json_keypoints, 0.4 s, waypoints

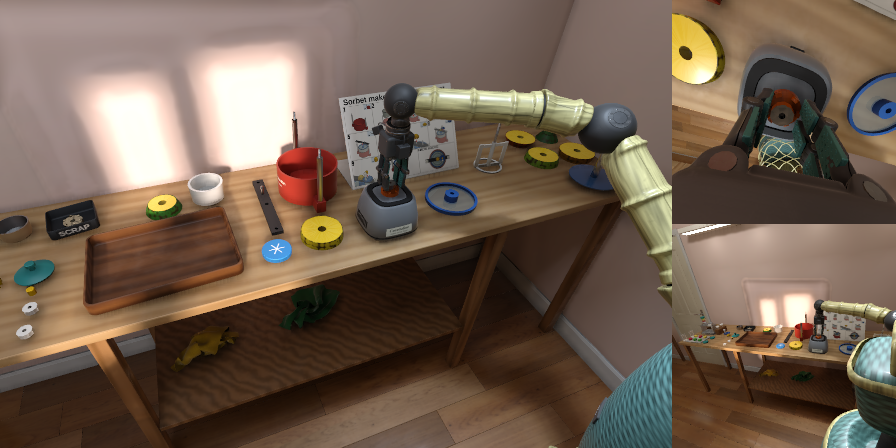R 879 -150 159, 0 1 -100, -42 -91 -1, 38. Base. Camera 339 680 816, 51 -57 -65, -73 -68 2
{"arm": {"points": [879.0, -150.4, 279.2, 890.9, -123.5, 159.3, 866.6, -175.8, 159.0]}, "base": [0.0, 0.0, 0.000]}

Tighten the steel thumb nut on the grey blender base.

{"arm": {"points": [878.3, -149.8, 278.8, 884.7, -132.5, 158.9, 871.3, -165.6, 158.7]}}
